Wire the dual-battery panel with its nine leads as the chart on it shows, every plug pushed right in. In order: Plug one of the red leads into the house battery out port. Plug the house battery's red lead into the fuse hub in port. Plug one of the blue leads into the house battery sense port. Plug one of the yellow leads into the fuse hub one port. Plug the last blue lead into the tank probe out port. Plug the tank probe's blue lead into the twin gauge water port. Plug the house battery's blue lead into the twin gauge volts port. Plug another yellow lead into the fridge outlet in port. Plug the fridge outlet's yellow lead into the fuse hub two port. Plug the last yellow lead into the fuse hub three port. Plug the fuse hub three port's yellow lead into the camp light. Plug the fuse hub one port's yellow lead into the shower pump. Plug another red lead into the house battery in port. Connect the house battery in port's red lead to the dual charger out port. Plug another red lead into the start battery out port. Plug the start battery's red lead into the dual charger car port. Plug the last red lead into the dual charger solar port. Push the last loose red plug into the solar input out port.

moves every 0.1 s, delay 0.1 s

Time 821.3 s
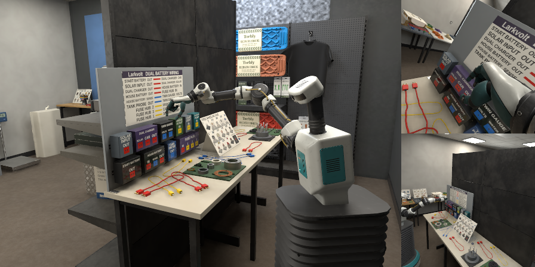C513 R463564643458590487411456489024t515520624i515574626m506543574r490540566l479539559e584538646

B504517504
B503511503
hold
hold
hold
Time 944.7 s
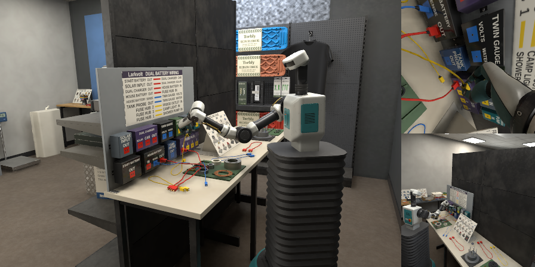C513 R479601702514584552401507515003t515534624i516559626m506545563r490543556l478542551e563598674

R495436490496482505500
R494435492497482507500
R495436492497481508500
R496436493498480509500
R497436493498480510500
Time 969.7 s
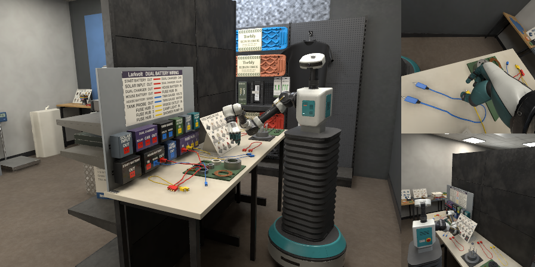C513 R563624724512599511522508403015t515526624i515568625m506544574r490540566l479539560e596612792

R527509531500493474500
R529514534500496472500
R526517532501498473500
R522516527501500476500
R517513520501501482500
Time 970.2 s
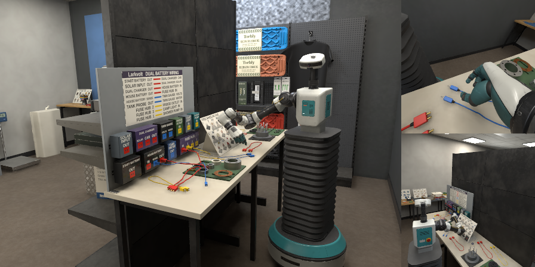C513 R576629739551585514531497405015t515526624i515568625m506544574r490540566l479539560e595604811

R512509514501502488500
R507504507501501494500
R503501503
hold
hold
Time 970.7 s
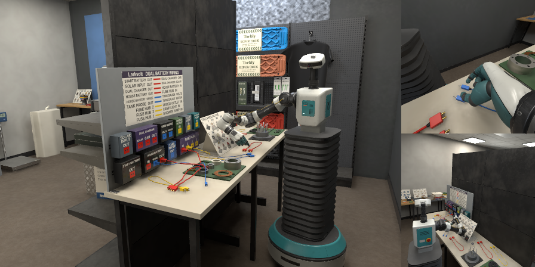C513 R580633744563577514529494404015t515526624i515568625m506544574r490540566l479539560e596603816

hold
hold
R501499500
hold
hold
R502499499
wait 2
R504508503502501500500
R508518507503501501500
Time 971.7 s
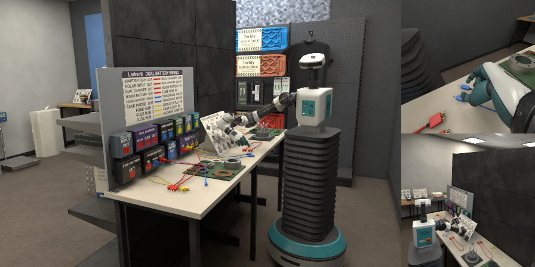C513 R580633744563577514529494404015t515526624i515568625m506544574r490540566l479539560e596603816

R510525509504501502500
R509525508503500502500
R506523505502500501500
R503520502
R501515500
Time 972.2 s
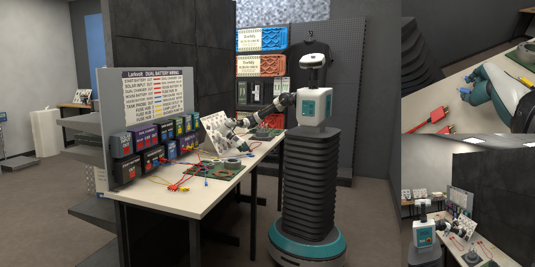C513 R584645748562577517528499404015t515526624i515568625m506544574r490540566l479539560e600606819

R501511500
R501507500
R501505500
hold
hold
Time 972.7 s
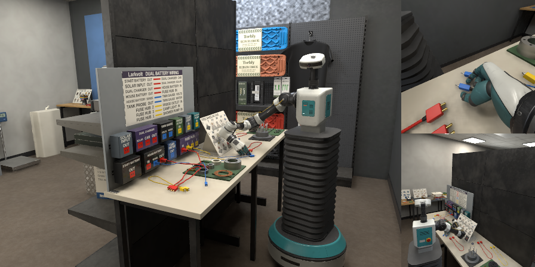C513 R584650748562577517528499404015t516526624i515568625m506544574r490540566l479539560e602610817

Rt499500500
hold
Rt498500500
R502499499500500501500t499504500i500496500
R502498499501501502500
Rt499505500i500496500
Rt499504500i500496500
R501499500t500504500i500496500
Rt499504500i500496500
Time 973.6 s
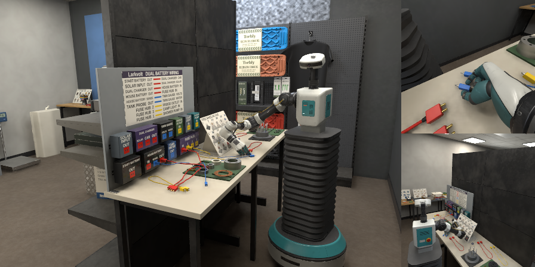C513 R584650747560578518527501404008t516530624i516563625m506544574r490540566l479539560e602609818

Rt499504500i500496500
Rt499504500i500495500
Rt499501500i500499500
R501499500t500510497i501491497m500500498r500500498l500500499
Rt501519493i503483493m500500497r500500497l500500497
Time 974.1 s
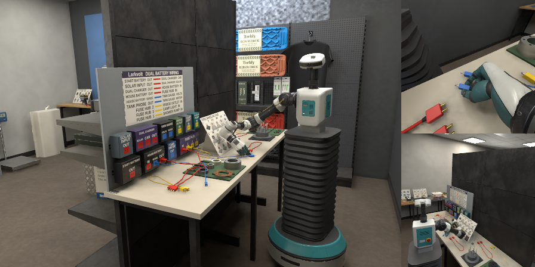C513 R584650747560578518527501404003t516533625i516559626m506544574r490540566l479539560e602609818

Rt502521492i504481492m500500497l501500497
R501496500t500513495i502488495m500500497r500500497
R501493500t500509497i501490497m500500497r500500497l501501497
R501488499i500490496m500500497
R501484499m500500497r500500497l500500498
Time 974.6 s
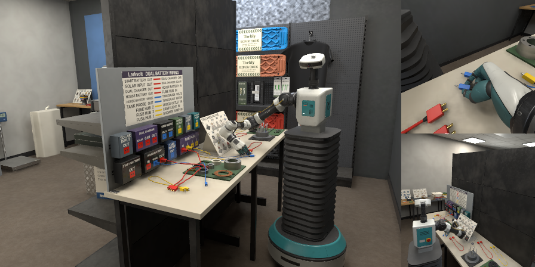C513 R584649748560578518527501404001t515535624i516559625m507544570r490540562l479540555e602609818

R501481499m500500497r500501497l500500498
R501481500
R501485500t502510497m500500497r500501497l500501498
hold
hold
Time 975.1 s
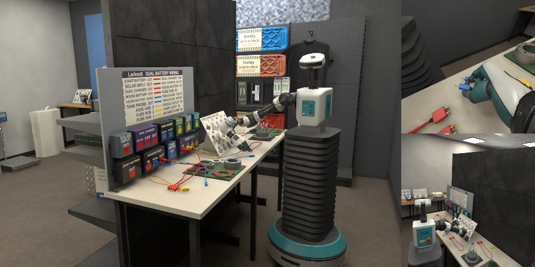C513 R583642748560578518527501404002t515535624i516559625m507544565r490541558l479540552e599604821

Rm500501498r500501499l500501499
hold
R502497500
R502490500r499501499
R501482500
R498471500501500500500
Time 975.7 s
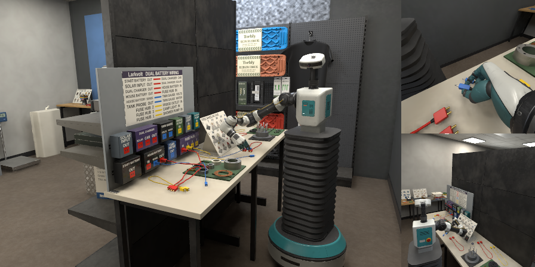C513 R584640748560578518527501404002t516535624i516559625m507545563r490542556l478541551e599603821

R496461499501500499500
R492451499502501498500
R488444498502502498500
R486440498502503498500
R486438498501503498500r500501500
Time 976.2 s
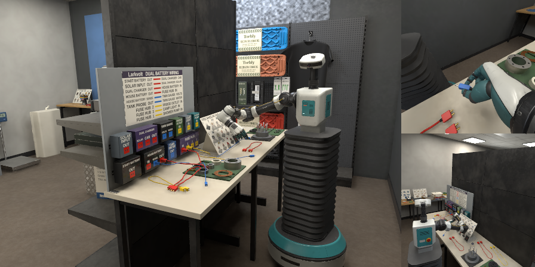C513 R580619747562576518525503403002t516535624i516559625m507545563r490542556l478541551e593593822

R487438499500504499500t502511497
R488438498499505500500t502513495i502487495
R489437498498507501500t502516494i502485494
R491438498498508501500t502518493i503482493
R492437499497509502500t502520493i503480492
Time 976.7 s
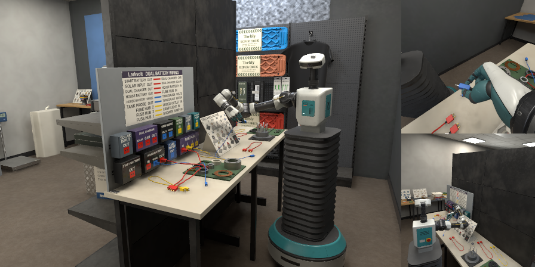C513 R573589746563576512517501401002t516535624i516558625m507545563r490543556l478541551e587583818

R492436498496510503500t503522492i504478491
R493437499495512504500
R494437499494513504500
R495437501494515505500t502522491i504478490
R495436501493516505500
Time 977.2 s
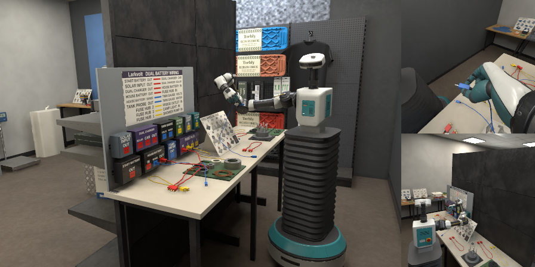C513 R568559745559580494498494400001t517535624i517558625m507545563r490543556l478541551e583574814

R496436502493518505500
R496436503492520505500
R496438503491522505500
R496439503490523505500
R495441502489524504500
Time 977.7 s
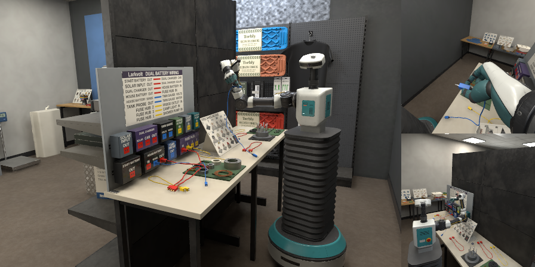C513 R565529745545582466467480408001t516535624i516558625m507545563r490543556l478541551e581565809

R495444501489524503500
R493449500488525502500
R492453500487524502500
R491456499486524501500
R491458499486524501500
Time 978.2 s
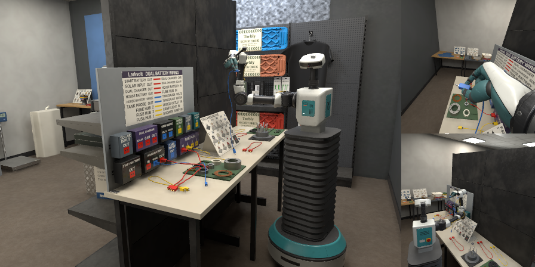C513 R560503745522574436435462434001t516535624i516558625m507545563r490543556l478541551e578557799

R490463498486523501500
R489466497485524501500
R488471497485523500500
R487475497486524500500
R487481497488523501500
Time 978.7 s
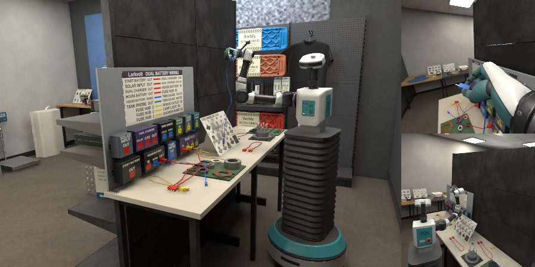C513 R553486744492555417416451475001t516535624i516558625m507545563r490543556l478541551e577553785

R489486497489523501500
R491491498491522502500
R492496499493522502500
R495501500496522502500
R498504500498522501500
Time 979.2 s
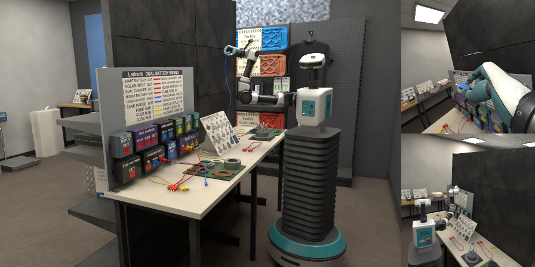C513 R546481743460540418416448516001t516535624i516558625m507545563r490543556l478541551e579552766

R501506501500521500500
R505508501501521499500
R509511503501521498500
R512512503500522497500
R514512504498522495500
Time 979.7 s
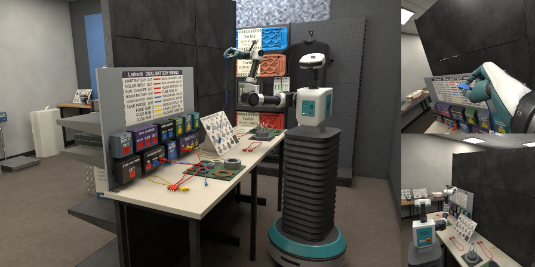C513 R546485745434539436426450545001t516535624i516558625m507545563r490543556l478541551e586554746

R516511504496522493500
R516509504492522492500
R516506503490523492500
R515502501488523492500
R515500500487523493500
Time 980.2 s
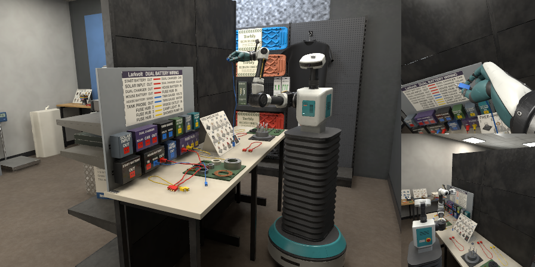C513 R552489749419541459444465575001t516535624i516558625m507545563r490543556l478541551e597553730

R515497499485522494500
R514496498485521495500
R513495498485519496500
R512496498487517498500
R511496499490513499500
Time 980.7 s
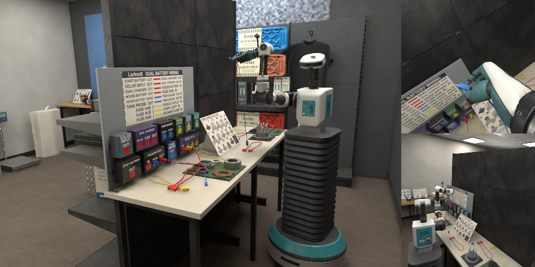C513 R558488749411541479473491596001t516535624i516558625m507545563r490543556l478541551e605549723

R508498499493509499500t501514495i503484494
R505498499496505500500t500508498i501490497m500500499r500500499l500501499
R503498500
Rt500509497
R502498500
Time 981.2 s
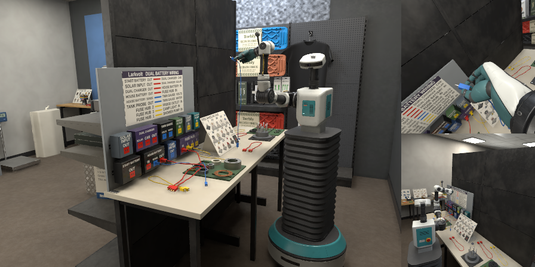C513 R560488749410540486484500599002t516534624i516558625m507545562r490543555l478542550e606547721

hold
hold
hold
hold
hold
